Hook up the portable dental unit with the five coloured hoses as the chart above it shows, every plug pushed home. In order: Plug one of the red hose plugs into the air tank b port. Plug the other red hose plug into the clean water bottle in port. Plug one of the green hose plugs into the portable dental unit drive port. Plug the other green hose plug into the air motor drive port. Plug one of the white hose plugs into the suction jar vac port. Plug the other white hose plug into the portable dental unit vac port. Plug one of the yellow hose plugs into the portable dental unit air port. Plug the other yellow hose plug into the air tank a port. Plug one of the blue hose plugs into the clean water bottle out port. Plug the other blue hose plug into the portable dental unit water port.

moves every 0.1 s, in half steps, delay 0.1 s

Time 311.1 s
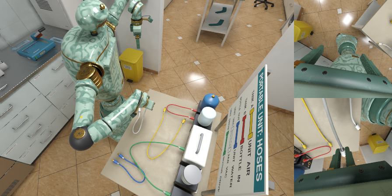C554 R496683367520591536412500548015e430630300 L481642471500600500499500400110e469583543

R517444388500556502500
R519458379498560502500e438514504
R521472379498564502500e450516505
R521486381498566502500e462514505
R519506385498566502500e470510505
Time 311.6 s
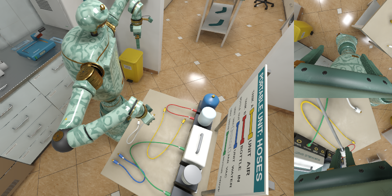C554 R500674340533591523444499583015e416633300 L481642471500600500499500400110e469584543

R517526388498564502500
R519544391498564500500
R517556394498566500500
R517562396498566500500
R517566398500564500500
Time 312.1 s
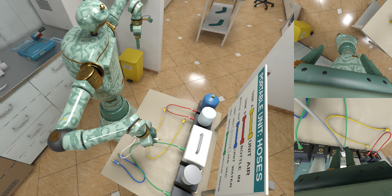C554 R505683312539592501498499600015e411634300 L481642471500600500499500400110e469583543

R523574401500560500500
R530580407498554500500
R540582427498538500500
R545578447498520500500
R545564465498508500500
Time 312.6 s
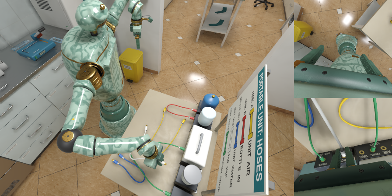C554 R513703290536592485541499591015e421632299 L481642471500600500499500400110e469583543

R541548475
R534526483
R524512487
R512502494
hold
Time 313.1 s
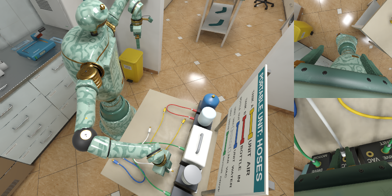C554 R522712285535592484543500591015e435633300 L481642471500600500499500400110e469583543

hold
hold
R506502496498500498500
R512502494498500496500e512492500
R514502492e516494504
R514496492
